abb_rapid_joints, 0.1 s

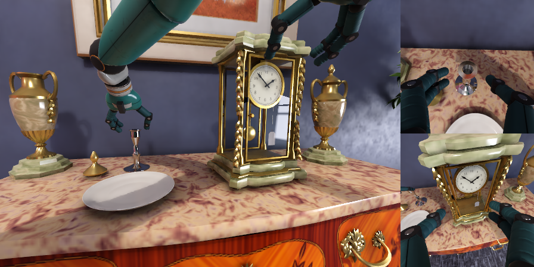R joints 90 35 -44 100 -124 73 -50, 551 81 1219, 65 55 -53, 64 -77 0, 80, tips 0 -49 145, 12 48 146, -12 48 146. L joints 118 1 120 110 118 49 -150, 504 536 1064, 53 48 -70, 68 -73 0, 68, tips 0 43 145, 12 -42 146, -12 -42 146. Torso joints 486. Camera 184 51 1105, 82 55 -12, 56 -83 0
T_ROB_R: MoveAbsJ [90.0,34.5,-43.5,99.7,-124.1,73.0,-50.3], vmax, fine, tool0;
T_ROB_R: g_MoveTo 79.8;
T_ROB_R: Set_thumb [0.0,-49.1,145.4];
T_ROB_R: Set_index [11.5,47.8,146.5];
T_ROB_R: Set_middle [-11.5,47.8,146.5];
T_ROB_L: MoveAbsJ [117.6,1.3,119.7,109.9,118.3,48.5,-150.0], vmax, fine, tool0;
T_ROB_L: g_MoveTo 67.6;
T_ROB_L: Set_thumb [0.0,43.2,145.5];
T_ROB_L: Set_index [11.5,-41.6,146.4];
T_ROB_L: Set_middle [-11.5,-41.6,146.4];
Set_torso [486.4];

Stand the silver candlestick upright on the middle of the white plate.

T_ROB_R: MoveAbsJ [90.2,34.6,-43.4,99.9,-124.1,73.1,-50.2], vmax, fine, tool0;
T_ROB_R: g_MoveTo 80.8;
T_ROB_R: Set_thumb [0.0,-49.6,145.3];
T_ROB_R: Set_index [11.5,48.0,146.2];
T_ROB_R: Set_middle [-11.5,48.0,146.2];
T_ROB_L: MoveAbsJ [114.1,2.3,119.9,107.0,121.1,48.1,-149.7], vmax, fine, tool0;
T_ROB_L: g_MoveTo 59.0;
T_ROB_L: Set_thumb [0.0,38.2,145.5];
T_ROB_L: Set_index [11.5,-36.6,146.4];
T_ROB_L: Set_middle [-11.5,-36.6,146.4];
